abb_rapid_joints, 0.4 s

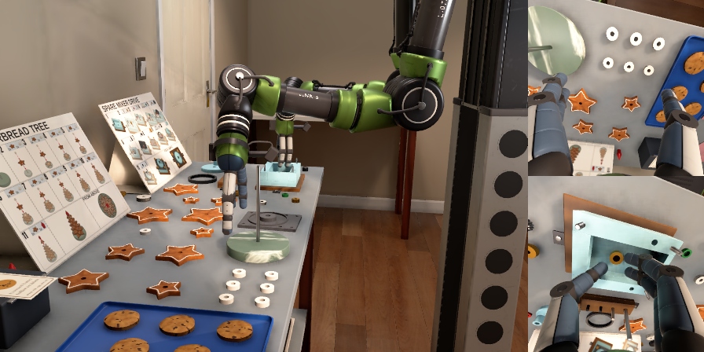R joints 24 -12 103 -31 -68 -119, 380 -398 923, 3 6 -100, -21 98 5, 22, tips 0 -20 146, 12 19 146, -12 19 146. L joints 6 3 97 -39 -93 -103, 484 330 986, 0 0 -100, 5 100 0, 126, tips 0 75 145, 12 -74 147, -12 -74 147. Torso joints 816. Base. Camera 408 1281 1302, 2 -97 -25, -100 -2 1
T_ROB_R: MoveAbsJ [23.5,-12.2,102.8,-30.6,-68.1,-118.6], vmax, fine, tool0;
T_ROB_R: g_MoveTo 22.3;
T_ROB_R: Set_thumb [0.0,-20.1,145.7];
T_ROB_R: Set_index [11.5,19.4,146.3];
T_ROB_R: Set_middle [-11.5,19.2,146.5];
T_ROB_L: MoveAbsJ [5.6,3.0,97.5,-39.5,-92.5,-103.4], vmax, fine, tool0;
T_ROB_L: g_MoveTo 126.1;
T_ROB_L: Set_thumb [0.0,75.2,145.4];
T_ROB_L: Set_index [11.5,-74.1,146.5];
T_ROB_L: Set_middle [-11.5,-74.1,146.5];
Set_torso [816.0];
Set_base [0.0,0.0,0.0];

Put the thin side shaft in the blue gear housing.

T_ROB_R: MoveAbsJ [21.1,-9.1,102.5,-33.5,-75.7,-112.1], vmax, fine, tool0;
T_ROB_R: g_MoveTo 15.8;
T_ROB_R: Set_thumb [0.0,-16.8,144.5];
T_ROB_R: Set_index [11.5,18.3,146.3];
T_ROB_R: Set_middle [-11.5,18.2,146.5];
T_ROB_L: MoveAbsJ [5.6,3.0,97.4,-39.5,-92.5,-103.4], vmax, fine, tool0;
